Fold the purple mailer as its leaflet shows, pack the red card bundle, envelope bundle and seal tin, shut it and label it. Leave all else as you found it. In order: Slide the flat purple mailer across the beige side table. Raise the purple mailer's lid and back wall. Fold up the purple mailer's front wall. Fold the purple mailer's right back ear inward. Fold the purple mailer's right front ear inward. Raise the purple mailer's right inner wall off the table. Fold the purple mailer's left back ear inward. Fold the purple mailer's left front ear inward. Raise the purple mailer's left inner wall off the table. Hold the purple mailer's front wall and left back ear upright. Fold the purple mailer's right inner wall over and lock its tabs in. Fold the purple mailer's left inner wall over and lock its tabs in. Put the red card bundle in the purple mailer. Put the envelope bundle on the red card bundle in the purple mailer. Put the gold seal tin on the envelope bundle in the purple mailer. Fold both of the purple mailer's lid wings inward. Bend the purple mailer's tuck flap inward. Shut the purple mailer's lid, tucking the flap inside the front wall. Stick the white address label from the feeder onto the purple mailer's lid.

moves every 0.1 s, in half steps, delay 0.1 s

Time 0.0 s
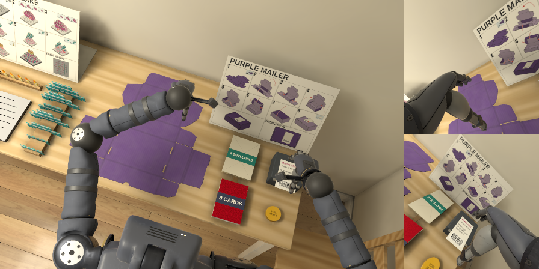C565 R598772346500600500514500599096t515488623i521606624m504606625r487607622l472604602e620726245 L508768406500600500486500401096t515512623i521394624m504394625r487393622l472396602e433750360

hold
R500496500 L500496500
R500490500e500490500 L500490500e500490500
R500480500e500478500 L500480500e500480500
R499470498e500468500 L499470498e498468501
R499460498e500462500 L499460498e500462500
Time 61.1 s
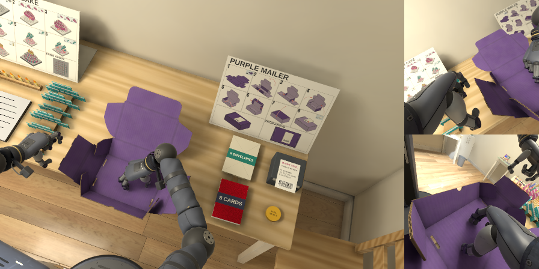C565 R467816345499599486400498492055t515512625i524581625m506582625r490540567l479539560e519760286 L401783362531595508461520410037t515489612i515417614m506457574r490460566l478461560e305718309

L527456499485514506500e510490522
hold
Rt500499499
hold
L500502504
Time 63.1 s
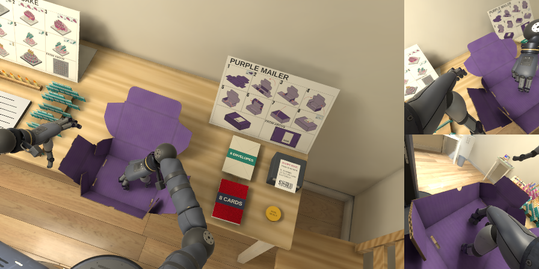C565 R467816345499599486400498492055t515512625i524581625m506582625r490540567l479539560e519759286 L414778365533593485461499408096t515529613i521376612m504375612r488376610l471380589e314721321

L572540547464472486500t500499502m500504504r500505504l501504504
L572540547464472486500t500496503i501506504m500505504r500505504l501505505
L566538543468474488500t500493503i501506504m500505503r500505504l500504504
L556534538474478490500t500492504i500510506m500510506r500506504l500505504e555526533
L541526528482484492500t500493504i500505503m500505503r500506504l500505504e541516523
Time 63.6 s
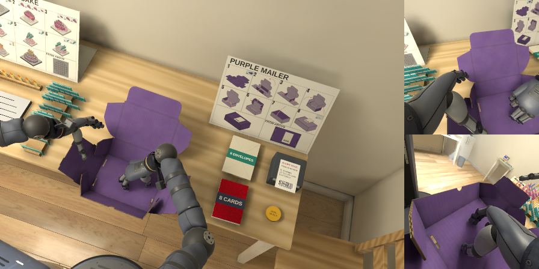C565 R467816345499599486400498492055t515512624i524581625m506582625r490540567l479539560e519760286 L432787375549581468482474405096t515521618i521385619m504385620r488384617l472387596e331731333

Rm498511503 L525516520488490495500t500495503i500505503m500504503r500506503l500505503
Rt499500500 L511508512494494497500i500502501m500501500l500503502
Rt499500501 Lt500487502i500511504m500508502
L499504503t500499500i500501500m501500500
Lt500490502i500503501m500502501
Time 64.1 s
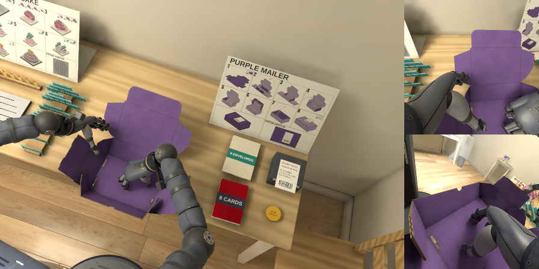C565 R467816345499599486400498492055t515512624i524581625m506582625r490540567l479539560e519760286 L436788377553578466486469406096t515510622i521395623m504392623r488390620l472392599e335733335

Lt500480503i500507502m500504501
Lt500475503i499512503m500506501
Lt500513497i500495499m500497500
Lt500521497i500492499m500497501r500502501l500502502
L497502504t500521496i500491498m500496500r499500500l500500501
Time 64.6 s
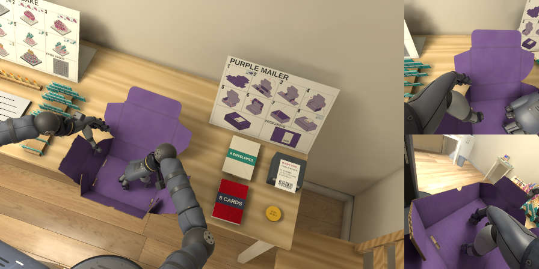C565 R467816345499599486400498492055t515512625i524581625m506582625r490540567l479539560e519760286 L436789377553578466486469406096t515508623i521393623m504391624r488390620l472392600e335733335

Rt499499499 Lr500499500
hold
L500504504l500498498
hold
Rt501501500 Ll499497498
L501510497499500498500
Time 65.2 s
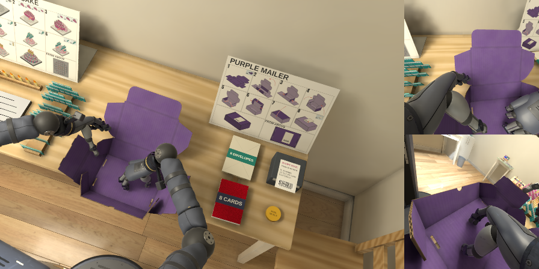C565 R467816345499599486400498492056t514511624i524581625m506582625r490540567l479539560e519760286 L436789377553578466486469406096t515516621i521391623m504390624r488389620l473394601e334733335

L502518487495500496500
L503524477494498494500
L503526473494498494500l500499499
L501522474496498493500
Rt500500501 L501516477500496491500
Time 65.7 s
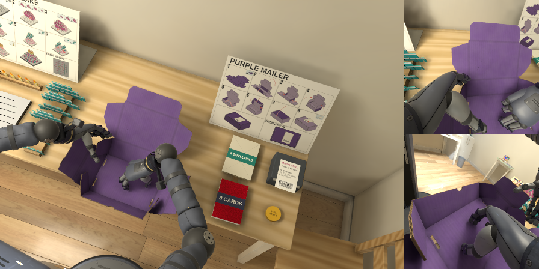C565 R467816345499599486400498492055t515512624i524581625m506582625r490540567l479539560e519760286 L436793371556574464485467407096t515516621i521391623m504390624r488389620l472393601e333735333

L500510472504496491500l499497498
L497508463507498492500
Rm499511503 L493510456509498492500r500501500
L494512453510498490500m498501500r500502500
L494518453513498490500l500499499
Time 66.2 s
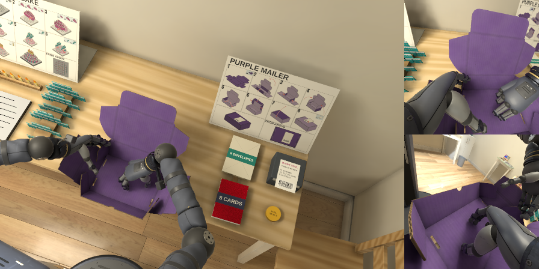C565 R466816345499599486400498492055t515512625i524581625m506582625r490540567l479539560e519760286 L436795362563572471485475404096t515516621i521391623m506390623r488388619l472392600e328739327

L492526454514498492500r500503501
L492530461512500493500m497500500l500498499
Rt500500499 L494528469510500494500r501504502
R499520498497502495500 L496524481505500497500m496500500r501505502
R500514496499506494500m498512503 L500516491499500498500r501506502l500499499
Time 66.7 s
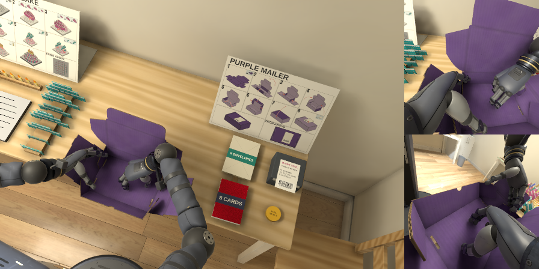C565 R466816345499599486400498492055t515512624i524581625m506582625r490540567l479539560e519760286 L434799352568571481485489402096t515516621i521391623m506388623r486386618l472392600e322746317

R498496492504516491500 Lm495503501r502507503
R493468488509528488500 Lm494503501r502508503
R480440481513540486500 Lm494503501l499497498
R470422476515548487500m501494498 Lm493501500
R456426463513550490500m502490497 Lm493499500r503504501
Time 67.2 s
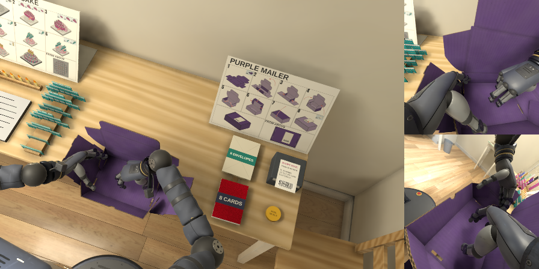C565 R464807342505600493401506516060t515512624i524581625m505593628r490540567l479539560e526761279 L434800352569570482484490402096t515516621i521391623m506393624r486390620l472393601e321747315

R446438453508546493500m501491498 Lm493498500r504504501l500498499
R439458436503538496500 Lm494497500l500499500
R439482420499526498500m500498500 Lm493496499r505504501
R445510407498512501500
R454538402498504501500 Lm493495498r506503501
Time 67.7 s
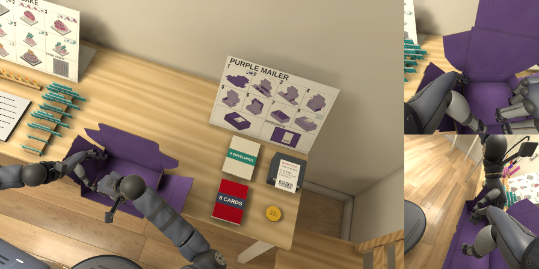C565 R449796326508600496412509547055t515512624i524581625m506582626r490540567l479539560e528764272 L434800351569570482484489402096t515516621i521391623m505393625r485391620l472393600e321747315

R471550432 Ll500499499
R487550485
R499534523 Lm492495498r507504500
R504514535 Ll500498499
R509496536
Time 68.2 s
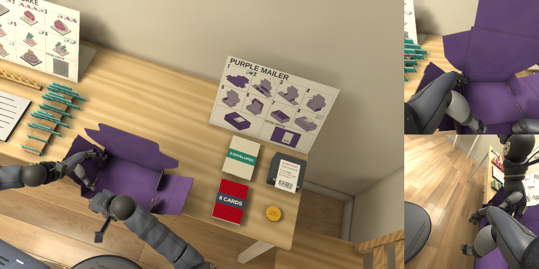C565 R444806317508600495413509548055t515512624i524581625m506582626r490540567l479539560e526770264 L434800351569570482485489402096t515516621i521391623m505391624r486389619l472395602e322747315

R512486534 Lr507505501
R513484532 Lm491495499r508505502l499498499
R511488533 Lr508506502
R509494527m500500499 L500510500502500499500
L499514498508500498500r508508502e500510488
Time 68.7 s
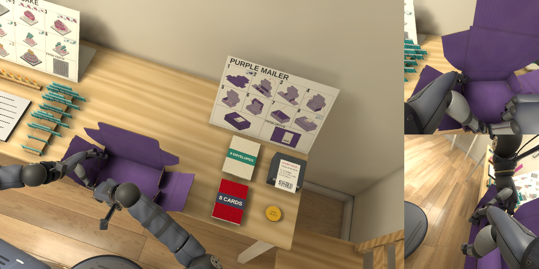C565 R447803325508600495413509548054t515512624i524581625m507581626r490540567l479539560e526768269 L434800352569570482484490402096t515516621i521391623m505389624r487387619l471392600e322747315

Rm499502500 L500520496519500496500e500524475
L500524496528500496500r507509502
R500496491 L500524496523500496500m490498498
R499492473m500502500 L499518498512500498500m490499498r507508502
R512474464 L499512498503500498500r507508502
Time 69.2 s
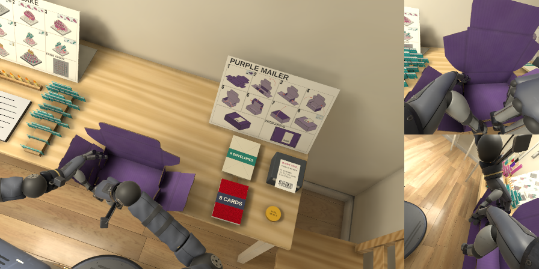C565 R447802325508600496413509548055t515512624i524581625m506582625r490540567l479539560e526767269 L434803351571571496484510402096t515516621i521391623m505388623r487389619l471392600e321754307

R531444466m501500500 Lm490500499
R561424475m500499500 Lr508509503
R590418481501500502500 Lm490501500
R612428487503506514500
R626444495508514530500 Lt499498501m490502500
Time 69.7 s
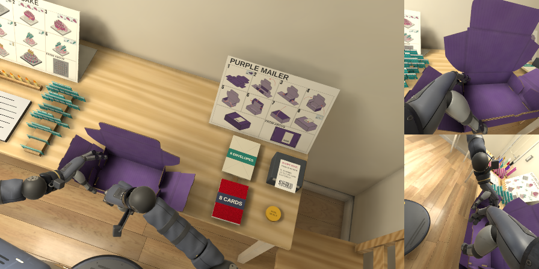C565 R462786318506600497413507549055t515512624i524581625m506582625r490540567l479539560e538761264 L434803351571570497484512402096t515517621i521391623m505388623r487389620l471392600e321755305

R636464497512522541500 Lr508509502
R641476498514528549500
R645494496511532549500 Lt499497501m489502500
R649514492506534543500 Lt499496501r508510502
R647536488501536538500e502456409 Lm489503500
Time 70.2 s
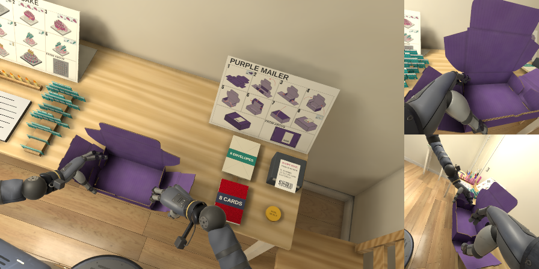C565 R496778316468594510431470565055t515512624i524581625m506582625r490540567l479539560e558740228 L434803351571570497484512402096t515517621i521391623m505389624r487389620l471392600e321755305

R640550488497536536500e486494434 Lm489503499
R606546488494528526500 Lt499496501m489503499
R558530493494516515500
R522514499498508505500
hold
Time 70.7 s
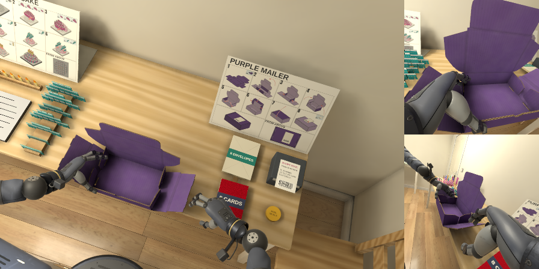C565 R522787314450585517457458580055t515512624i524581625m506582625r490540567l479539560e556736213 L434803351571570497484512402096t515516621i521391623m505390623r487390620l471392600e321755305

hold
R500502500 Lm488503500
hold
hold
Lm488504499
Lr509509502
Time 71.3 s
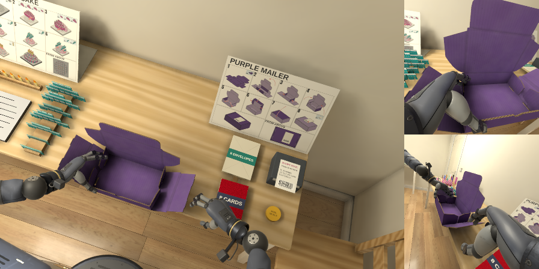C565 R522787314450585518457458580055t515512624i524581625m506582625r490540567l479539560e556736212 L434803351571570497484512402096t515515621i521391623m504390623r487390620l471392600e321755305

R500500500
R501500497 L500508500t499498501
hold
R500500500 Lt499498501m488504500
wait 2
R511524519498500505500
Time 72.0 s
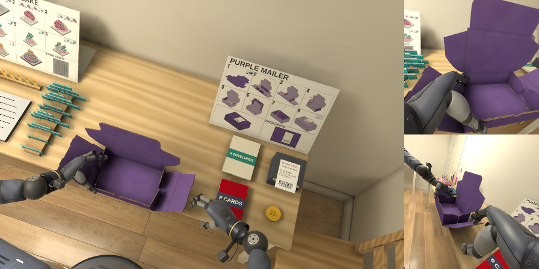C565 R522787314450585518457458580055t515512624i524581625m506582625r490540567l479539560e556736212 L434803351571570497484512402096t515517621i521391623m504390623r487390620l471392600e321755305

R519550538500500512500
R517566539501498513500 Lr510509502
R509570525502498512500 Lt500496500
R501566511502500512500
R493552504504500511500
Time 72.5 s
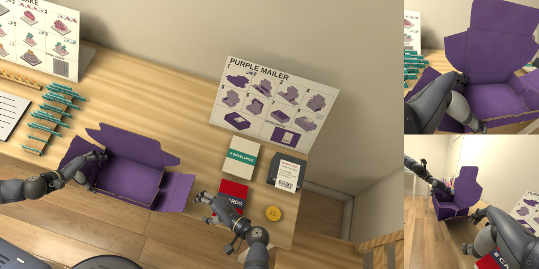C565 R525801320441579518461453579055t515512624i524581625m506582625r490540567l479539560e550751221 L434803351571570497484512402096t515515621i521391623m504390623r487390620l471392600e321755305

R479518507507498508500
R466484512509494504500e497506506 Lm487504500
R462466519513486499500 Lt500499501
R460462523519478496500
R459466525525470495500
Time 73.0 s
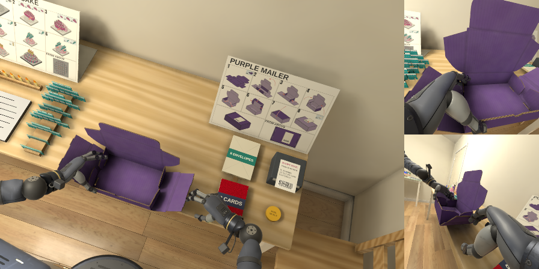C565 R517801323437575520457445571055t515512624i524581625m506582625r490540567l479539560e546757224 L434803351571570498484512402096t515515621i521391623m504390624r487390620l471392600e321755305

R454472524530464492500
R448478525531464489500 Lr511509502
R439482525529466490500
R432486529527466491500 Lt500499500
R429490533526470492500e481516559
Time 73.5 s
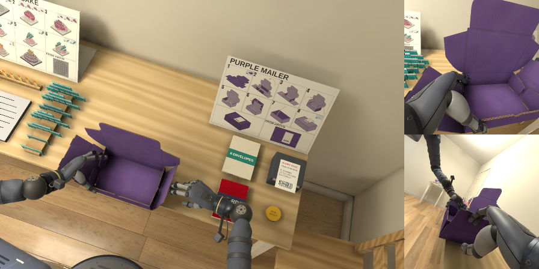C565 R501794331436574520433434534054t515512624i523581625m506582625r490540567l479539560e541763240 L434803351571570497484512402096t515515621i521391623m504390624r487390620l471392600e321755305

R439496530518480495500 Lm487504499
R450500521508490498500 Lr511508502
R459504514i500501500
R466510512
R470516512500498500500
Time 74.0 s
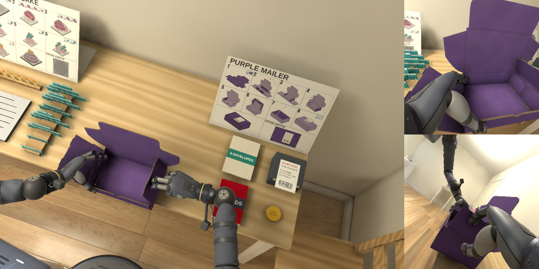C565 R488794336436574520429433522053t515512624i523579625m506581625r490540567l479539560e537766248 L434803351571570498485512402096t515515621i521391623m504390623r487390620l471392600e321755305

R470522512499494498500i501504500
R473524513498492497500 Lr511508501
R477526513498494492500m500502501
R484528509496494484500i499500500m500502501 Lt501499501
R490528506494494478500i499499500 L502508499496500500500
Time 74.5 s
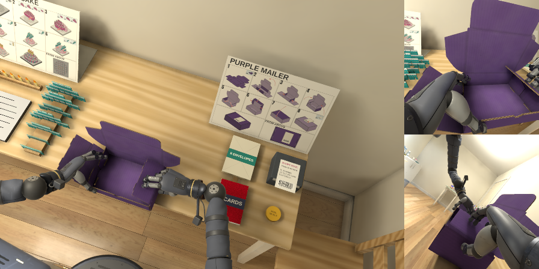C565 R482800338439578515424437518055t515512624i524583625m506581625r490540567l479539560e534768253 L434803351571570498485512402096t515516621i521391623m504390623r487390620l471392600e321755305

R493528504493496472500m500502501 Lr512508501
R495526503492498465500t500501500m500501500 Lm486504500
R498520501491498464500i500499500m500499500
R499514503492496465500m500500501e519474521
R501510502495496471500t500505500i500498500m500498500r500500499l500500499
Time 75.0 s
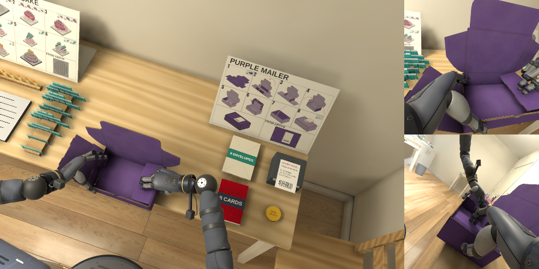C565 R482805339461592508410460519055t515513624i523582625m506583625r490540567l479539560e536765257 L434803351571571498485512402096t515517621i521391623m504390623r487389620l471392600e321755305

R503508501497500479500t500508500i500496500m500496499r500500497l500500497
R503506501499500489500m500496499l501500497 Lt501498501
R503504501498500497500t500497500i500499500m500498500r500500501l500500501 Lt501498500r512509502
R501502502l500500502
Lt500499500
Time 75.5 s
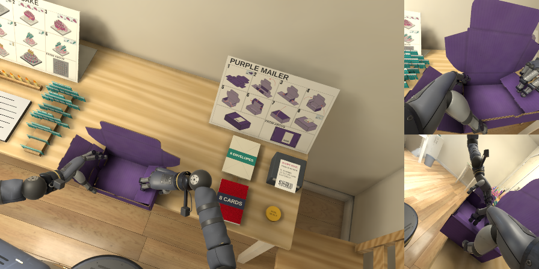C565 R483806339473596505406472519049t515517624i524581625m506581625r490540565l479539559e539761260 L434803351571570498485512402096t515516621i521391623m504390623r487390620l471392600e321755305

hold
Ri500498501 Lm486505500
Rt500501500i500499500
R497502499500500496500t500508500i500496500m500497500r500500499l501500499 Lt500501500
R492502498499500489500r500500498l501500498 Lr513509501
R488504495496500484500t500507500i500496500m500496500r500500497
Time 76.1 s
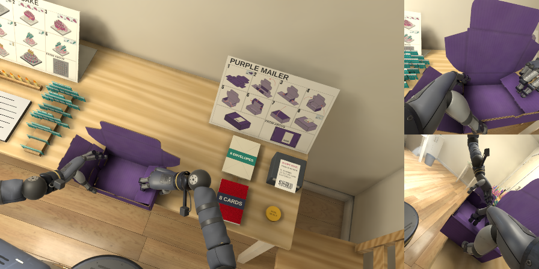C565 R482806339475597505405475519046t515518624i524579625m506579625r490540566l479539559e539761260 L434803351571571498485512402096t515517621i521391623m504390624r487390620l471392600e321755305

R490506494495498482500t500505500i500496500m500496500r500501498 Lt500499500m486504499r513508501
R493506495494498478500i500496500m500496500
R494508497494500473500t501506499i500496500
R496510497495500471500t501506499m500497500
R499512498494500469500t501507499i500497500m500497499
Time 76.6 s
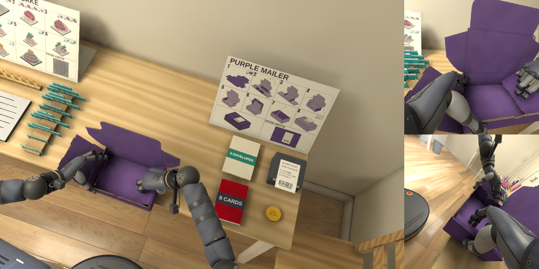C565 R481808338495600501402495519036t515523624i523574625m506574625r490541563l479539558e539759263 L434803351571571498485512402096t515517620i521391623m504391623r487390620l471392600e321755305

R501512497493500467500i500497500m500497499l500500499
R502510499492500470500t501506499i500496499m500497499r500500499
R502508499494500478500t501506499i500496500m500496500
R504506500497500486500t500507499i500496500l500501499
R504504500500500491500t500507499i500496500m500497500r500500499 Lr513507501
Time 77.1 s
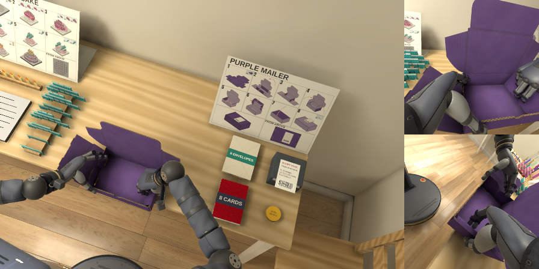C565 R483810337521598496404521519025t516529623i523570625m506569624r490541563l479539556e537756271 L434803351571571498485512402096t515517620i521391623m504391623r487390620l471392600e321755305

Rt500508498i500494499m500496499 Lm486503499
Rt501508498i499493499m500495499
Rt501509498i499493499m500495499
R500500500t501511497i499493498m500496499r500500499l500500499
Rt501512496i499493498m500496499
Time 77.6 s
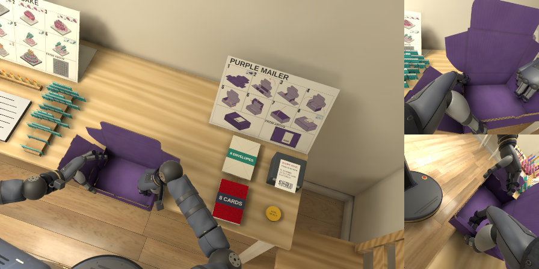C565 R483810337523597496405523519017t516533623i523566625m506564623r490541562l479540556e537756271 L434803351571571498485512402096t515517620i521391623m504390623r487390620l471392600e321755305

Rt501513496i499493498m500496499
Rt501514496m500496499r500501499 Lt500499500
Rt501514496i500494499m500496499 Lr514507501
Rt501516495i500493499m500496499
Rt501517494i499493498m500496499l501500499 Lm485503500
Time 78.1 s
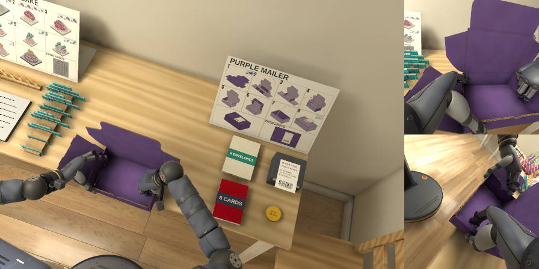C565 R484810337523597496405523519009t516536622i523562624m506560623r490542560l478540555e538756271 L434803351571571498485512402096t515517620i521391623m504390623r487390620l471392600e321755305

Rt501518494i499492498m499495499r500500499
Rt501518493i499492497m499495498 Lr514508501
R495500503499498503500t501519492i499491497m500494498
R497500504501498511500t501521491i499490497m500494498l500501499 Lm485504499
R499498503504500519500t501522491m500493498r499500499
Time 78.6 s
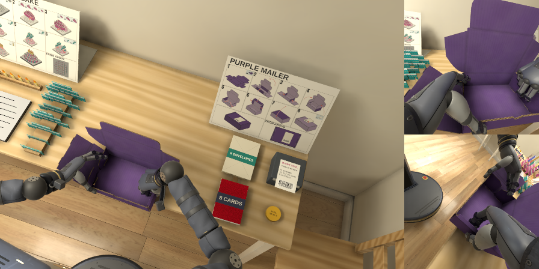C565 R484810336521598496404522518005t516538623i523559624m506557623r490541560l479540554e538756271 L434803351571571498485512402096t515517620i521391623m504389624r487389620l471392600e321755305

R503496501505500525500t501524490i498489497m499493497 Lm485505499
R503496501505500529500t501525489i498488496m499491496
R503496501506500531500t501526488i498486495m499489495r500501499
R504496503507500528500i498485494 Lt501500501
R504496503506500527500t502527487m500488494l500500499
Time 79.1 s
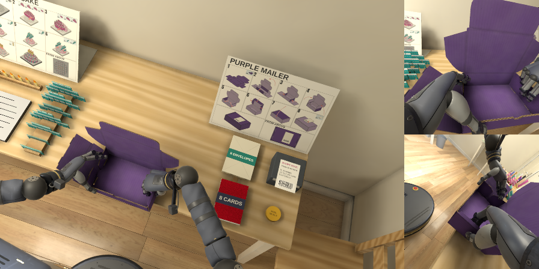C565 R484809336498600500402498519003t516540623i524559625m505557624r490542558l478541553e540758264 L434803351571571498485512402096t514517620i521391623m504390623r487389620l471392600e321755305

R502496503504500523500
R501496502t502529486i497484493m500487493r500500499
R498498501499500503500t502530485
R497500502498500492500
R495500503497500486500t502531483i496483492m499486491 Lt501498500m485505500
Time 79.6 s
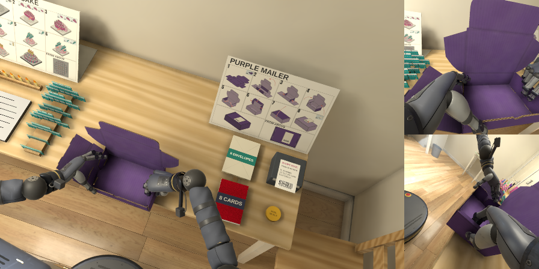C565 R484809336490599502402489518003t516540623i524559625m506557624r490543557l478541552e540759261 L434803351571571498485512402096t515519620i521391623m504390623r487389620l471392600e321755305

R497500502498500488500
Rt502533482i497482492m499485491r500500499l500501499 Lt500498500
R499500503 Lt500499500r514508500
Rt503534481i497481491m497484491
Lt499500500
